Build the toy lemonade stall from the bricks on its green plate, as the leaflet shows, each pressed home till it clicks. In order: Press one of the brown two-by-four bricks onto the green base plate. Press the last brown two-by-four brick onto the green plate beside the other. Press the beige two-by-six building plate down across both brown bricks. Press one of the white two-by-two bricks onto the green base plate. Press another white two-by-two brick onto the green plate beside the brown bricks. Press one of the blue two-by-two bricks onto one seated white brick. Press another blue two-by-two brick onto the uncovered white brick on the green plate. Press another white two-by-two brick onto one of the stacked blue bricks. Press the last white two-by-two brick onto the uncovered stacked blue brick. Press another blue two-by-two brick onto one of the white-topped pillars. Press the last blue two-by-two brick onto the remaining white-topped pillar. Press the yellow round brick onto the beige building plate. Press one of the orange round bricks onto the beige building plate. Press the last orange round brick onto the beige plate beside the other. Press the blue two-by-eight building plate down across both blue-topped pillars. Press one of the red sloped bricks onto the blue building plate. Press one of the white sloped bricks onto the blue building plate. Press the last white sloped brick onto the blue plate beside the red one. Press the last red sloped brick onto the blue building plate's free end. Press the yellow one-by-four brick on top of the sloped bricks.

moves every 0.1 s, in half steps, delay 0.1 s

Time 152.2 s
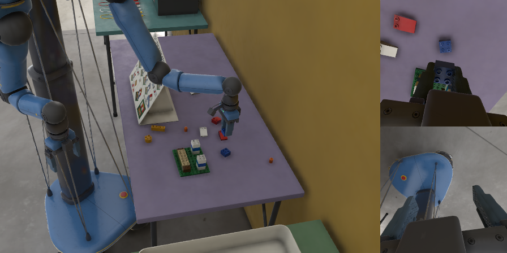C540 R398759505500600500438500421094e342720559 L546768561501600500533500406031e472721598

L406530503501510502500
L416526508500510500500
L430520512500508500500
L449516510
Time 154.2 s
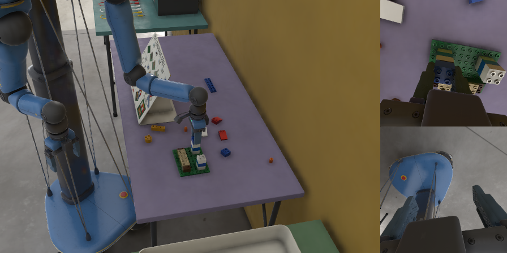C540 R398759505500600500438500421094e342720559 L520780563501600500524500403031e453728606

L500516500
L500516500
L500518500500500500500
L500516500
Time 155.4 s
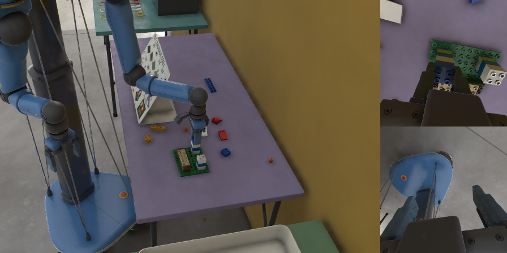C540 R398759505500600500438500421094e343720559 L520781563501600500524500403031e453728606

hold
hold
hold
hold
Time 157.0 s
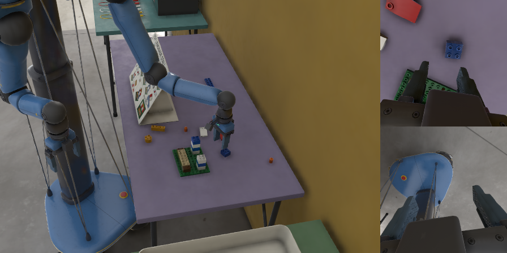C540 R398759505500600500438500421094e342720559 L550786562500600500557500418050e478718597

L529520499499490498500
L515510499
hold
hold
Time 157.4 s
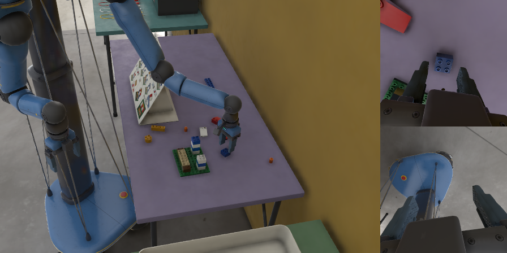C540 R398759505500600500438500421094e342720559 L554788562500600500561500421050e482715595

hold
hold
hold
L501500497
hold
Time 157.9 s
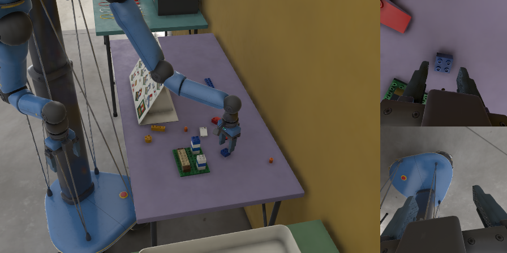C540 R398759505500600500438500421094e343720559 L554788562501600500561500421050e482715595

hold
hold
L498512501
L498524501
L498530501
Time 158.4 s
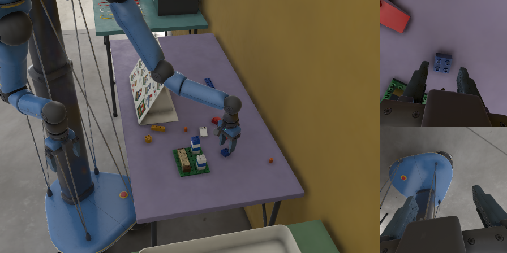C540 R398759505500600500438500421094e343720559 L553790562501600500561500421050e482715595

L498528501
L498524501
L500516500
L500508500
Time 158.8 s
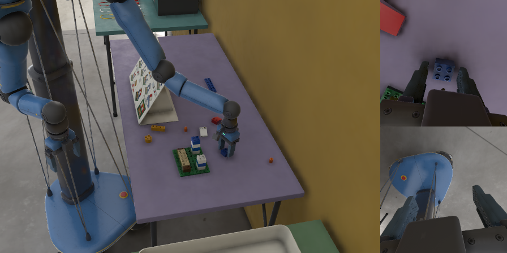C540 R398759505500600500438500421094e343720559 L553796562500600500561500421050e484714594

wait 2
L500498500500500500460
L500498500500500500460
L500500500500500500460
hold
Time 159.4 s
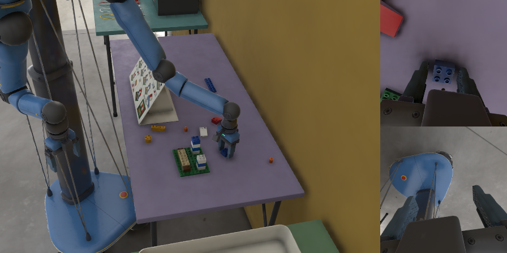C540 R398759505500600500438500421094e343720559 L553797562501600500561500421050e484714594

hold
hold
hold
hold
L500498500500500500460
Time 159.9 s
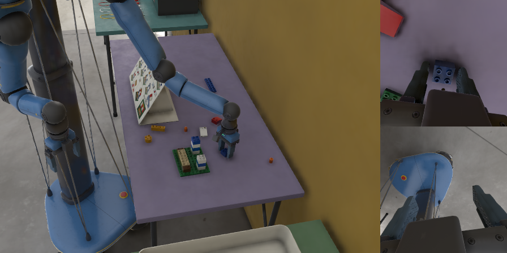C540 R398759505500600500438500421094e343720559 L553797562501600500561500421033e484714594

hold
hold
hold
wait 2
L500478500
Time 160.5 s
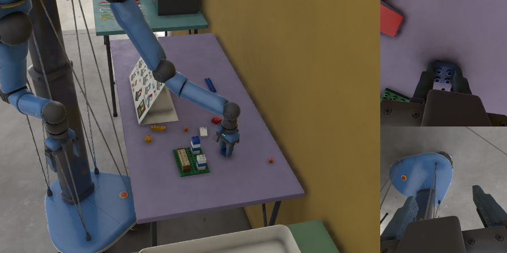C540 R398759505500600500438500421094e343720559 L553797562501600500561500421031e484714594

L497454499
L487444492500506500500
L472442480501512502500
L452442463503518501500
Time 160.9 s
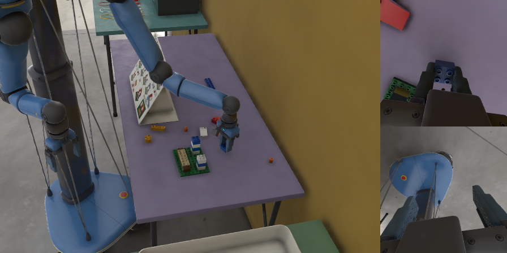C540 R398759505500600500438500421094e343720559 L549783559501600500556500417031e479717595

L438446451500526500500
L429456443500530500500
L426468442501530502500
L433486448501528502500
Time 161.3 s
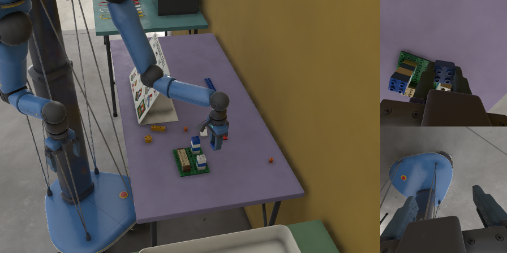C540 R398759505500600500438500421094e342720559 L534775546501600500536500407031e470721594

L443504455501524502500
L457510466501518502500
L472508478500512500500
L486504490498506501500
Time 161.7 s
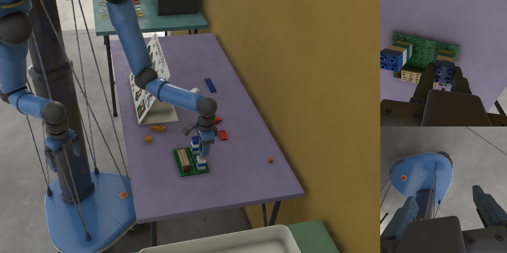C540 R398759505500600500438500421094e342720559 L526776540501600501525500403031e465722592

hold
hold
L497504499
L496508499
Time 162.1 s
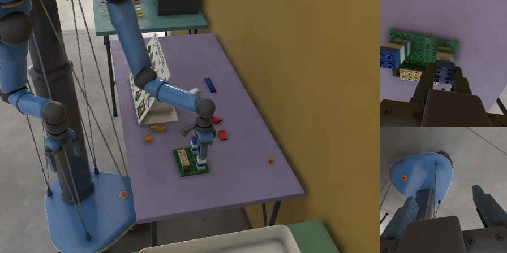C540 R398759505500600500438500421094e343720559 L525777540500600500524500403031e465722592

L497510499
L500510500
L500508500
L501506502
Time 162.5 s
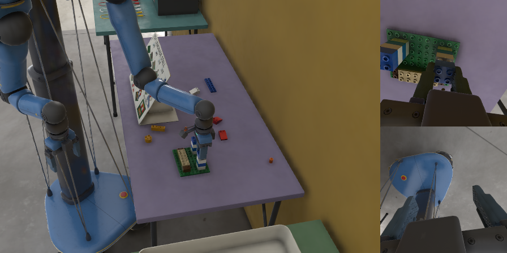C540 R398759505500600500438500421094e342720559 L525779539500600500524500403031e465722592

L503506501
L500506500
L500506500
L500508500
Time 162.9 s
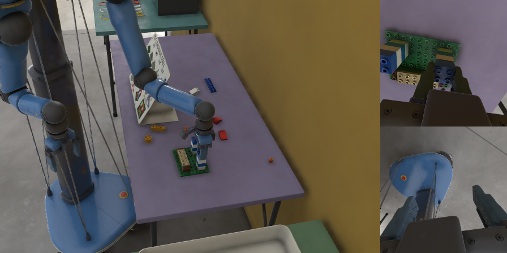C540 R398759505500600500438500421094e343720559 L525780540501600500524500403031e465722592

L500512500
L498518501
L498520501
L498518501
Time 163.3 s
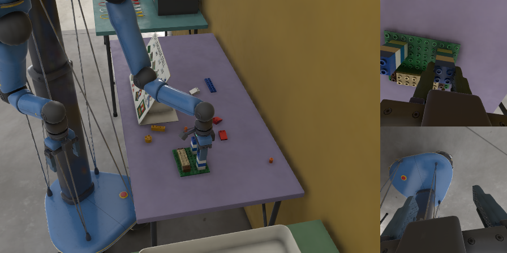C540 R398759505500600500438500421094e342720559 L525781540501600500524500403031e465722592

hold
hold
L500512500
L498506501
L498504501
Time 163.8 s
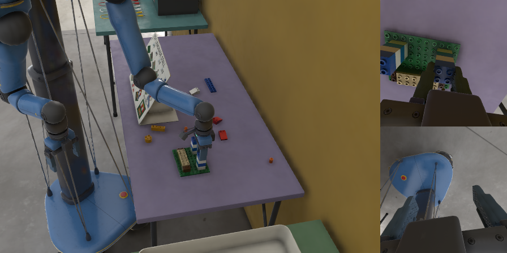C540 R398759505500600500438500421094e342720559 L525781540501600500524500403031e465722592

hold
hold
L498504501500500500511
hold
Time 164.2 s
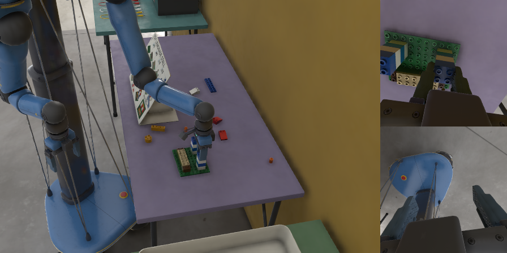C540 R398759505500600500438500421094e343720559 L525781540501600500524500403031e465722592

hold
hold
hold
hold
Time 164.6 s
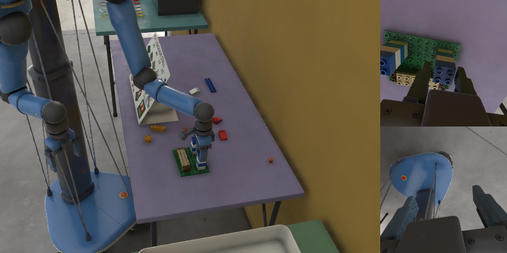C540 R398759505500600500438500421094e343720559 L525782540501600500524500403042e464722593

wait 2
L500478500
L496460501500500500508
L485462511
L469474523501502502500
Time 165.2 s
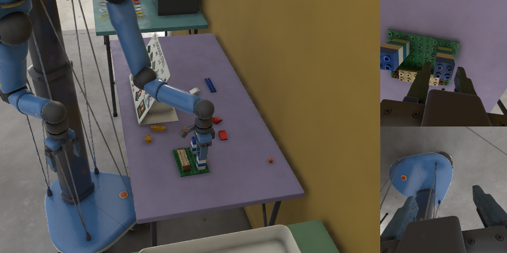C540 R398759505500600500438500421094e343720559 L524775541501600500524499403042e463723594

L449486536
L431498546500502500500
L421510553500504500500
L418518558
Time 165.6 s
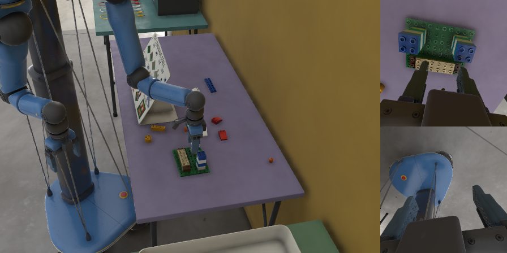C540 R398759505500600500438500421094e343720559 L512774549501600500522499403050e451728604

L418526558500502500500
L417530556500504500500
L417530556501504502500
L419528556501504502500
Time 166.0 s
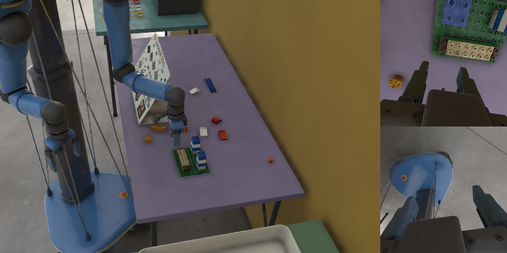C540 R398759505500600500438500421094e343720559 L493779562501600499520499402050e434729620

L419528556
L421528555500502500500
L431524548500502500500
L443520539500502500500
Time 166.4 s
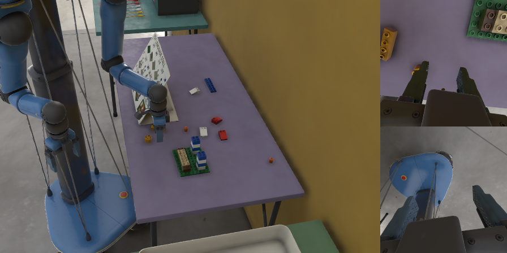C540 R398759505500600500438500421094e343720559 L475786574501600500518500402050e421726636

L459514528500502500500
L473510519
L486504509
hold
